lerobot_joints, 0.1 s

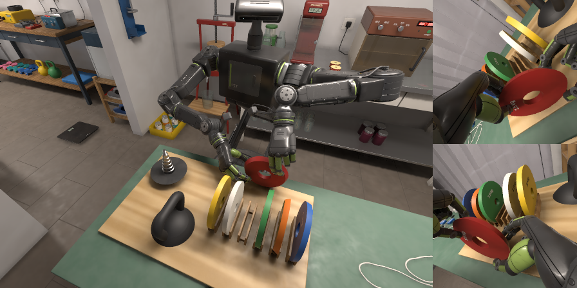R joints 68 10 -80 92 -139 32 -77, 473 224 65, -21 86 -47, 97 22 -2, 48, tips 15 15 125, 23 78 125, 6 78 126, -10 40 66, -22 39 60. L joints 130 62 -123 127 -121 83 -112, 459 320 124, 6 33 -94, -98 -14 -11, 8, tips 16 -36 124, 26 -58 125, 6 -59 126, -10 -42 56, -22 -42 51. Torso joints 282. Base. Camera 941 396 637, -62 -41 -67, -54 84 -1
{"right_j1.pos": 67.6, "right_j2.pos": 10.4, "right_j3.pos": -80.0, "right_j4.pos": 91.6, "right_j5.pos": -139.1, "right_j6.pos": 32.2, "right_j7.pos": -77.3, "right_grip.pos": 50, "right_thumb_x.pos": 15.2, "right_thumb_y.pos": 15.2, "right_thumb_z.pos": 124.5, "right_index_x.pos": 23.5, "right_index_y.pos": 78.0, "right_index_z.pos": 125.1, "right_middle_x.pos": 6.3, "right_middle_y.pos": 78.3, "right_middle_z.pos": 125.5, "right_ring_x.pos": -9.9, "right_ring_y.pos": 40.1, "right_ring_z.pos": 66.2, "right_little_x.pos": -21.6, "right_little_y.pos": 39.3, "right_little_z.pos": 59.5, "left_j1.pos": 130.1, "left_j2.pos": 62.2, "left_j3.pos": -123.1, "left_j4.pos": 127.0, "left_j5.pos": -121.1, "left_j6.pos": 82.5, "left_j7.pos": -111.9, "left_grip.pos": 8, "left_thumb_x.pos": 16.2, "left_thumb_y.pos": -35.9, "left_thumb_z.pos": 124.1, "left_index_x.pos": 25.9, "left_index_y.pos": -58.3, "left_index_z.pos": 125.5, "left_middle_x.pos": 6.3, "left_middle_y.pos": -59.0, "left_middle_z.pos": 125.6, "left_ring_x.pos": -10.0, "left_ring_y.pos": -42.4, "left_ring_z.pos": 56.2, "left_little_x.pos": -21.8, "left_little_y.pos": -41.5, "left_little_z.pos": 51.3, "t1.pos": 282.0, "forward.pos": 0.0, "left.pos": 0.0, "turn_left.pos": 0.0}

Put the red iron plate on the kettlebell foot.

{"right_j1.pos": 66.6, "right_j2.pos": 8.8, "right_j3.pos": -79.6, "right_j4.pos": 90.7, "right_j5.pos": -141.2, "right_j6.pos": 32.9, "right_j7.pos": -76.4, "right_grip.pos": 50, "right_thumb_x.pos": 15.3, "right_thumb_y.pos": 15.2, "right_thumb_z.pos": 123.8, "right_index_x.pos": 24.2, "right_index_y.pos": 77.8, "right_index_z.pos": 125.1, "right_middle_x.pos": 6.3, "right_middle_y.pos": 77.7, "right_middle_z.pos": 125.1, "right_ring_x.pos": -9.9, "right_ring_y.pos": 40.6, "right_ring_z.pos": 66.0, "right_little_x.pos": -21.2, "right_little_y.pos": 39.1, "right_little_z.pos": 60.2, "left_j1.pos": 130.1, "left_j2.pos": 62.2, "left_j3.pos": -123.2, "left_j4.pos": 127.0, "left_j5.pos": -121.2, "left_j6.pos": 82.7, "left_j7.pos": -111.9, "left_grip.pos": 0, "left_thumb_x.pos": 16.0, "left_thumb_y.pos": -70.5, "left_thumb_z.pos": 106.2, "left_index_x.pos": 20.5, "left_index_y.pos": -38.7, "left_index_z.pos": 117.1, "left_middle_x.pos": 4.6, "left_middle_y.pos": -40.5, "left_middle_z.pos": 115.1, "left_ring_x.pos": -10.5, "left_ring_y.pos": -41.9, "left_ring_z.pos": 56.7, "left_little_x.pos": -21.5, "left_little_y.pos": -41.5, "left_little_z.pos": 51.3, "t1.pos": 282.0, "forward.pos": 0.0, "left.pos": 0.0, "turn_left.pos": 0.0}
